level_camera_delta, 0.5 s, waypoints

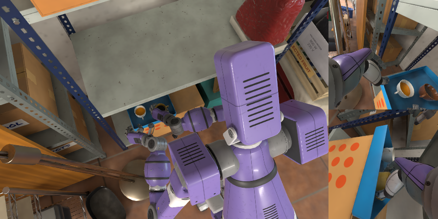R -37 1232 482, 11 68 73, -99 0 14, 52, tips 14 13 124, 21 82 125, 4 79 125, -13 75 122. L -169 1143 348, -10 69 71, 96 -12 25, 28, tips 15 -25 125, 21 -68 125, 4 -68 125, -12 -69 122. Camera 1702, -1 93 36, 100 1 0

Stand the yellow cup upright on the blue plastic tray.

R500501500500500500515t501491500i500510500m500511500r500515500 L500500500500500500499t500500500i500501500m500500500
